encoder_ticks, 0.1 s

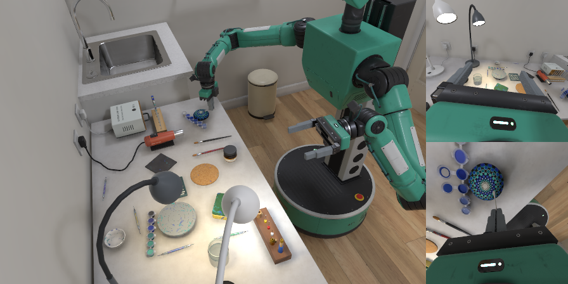R joints 73 47 -75 102 83 -94 -80, 580 -241 814, -4 4 -100, -73 -68 0, 1. L joints 9 48 27 139 -129 65 15, 522 403 1093, 98 -16 -11, -17 -98 -5, 110. Torso joints 515. Base. Camera 937 931 1697, -21 -71 -67, -93 35 -8
2883,2585,1191,3203,2988,980,1135,1,2151,2592,2355,3626,578,2784,2218,110,515,0,0,2048

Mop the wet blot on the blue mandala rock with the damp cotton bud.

2883,2578,1193,3192,2994,980,1130,0,2151,2592,2355,3626,578,2784,2218,110,515,0,0,2048
